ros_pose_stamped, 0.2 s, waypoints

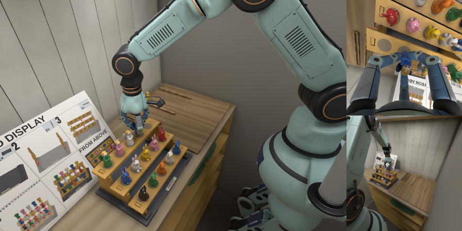R 502 238 168, 1 0 -100, 15 99 0, 17, tips 0 -15 146, 16 9 146, -14 8 146. Base. Camera 118 630 643, 40 -67 -62, -86 -51 0
pose: {position: {x: 0.5022, y: 0.2382, z: 0.1676}, orientation: {x: 0.078, y: 0.997, z: -0.002, w: 0.004}}
gripper: {position: 0.0166}
thumb: {thumb_x: 0.0000, thumb_y: -0.0150, thumb_z: 0.1460}
index: {index_x: 0.0155, index_y: 0.0090, index_z: 0.1463}
middle: {middle_x: -0.0137, middle_y: 0.0080, middle_z: 0.1461}
base: {forward: 0.0000, left: 0.0000, turn_left: 0.000}

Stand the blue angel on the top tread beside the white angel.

pose: {position: {x: 0.5023, y: 0.2386, z: 0.1676}, orientation: {x: 0.077, y: 0.997, z: -0.003, w: 0.003}}
gripper: {position: 0.0021}
thumb: {thumb_x: 0.0000, thumb_y: -0.0052, thumb_z: 0.1415}
index: {index_x: 0.0034, index_y: 0.0001, index_z: 0.1393}
middle: {middle_x: -0.0008, middle_y: 0.0019, middle_z: 0.1391}
base: {forward: -0.0001, left: 0.0001, turn_left: 0.000}
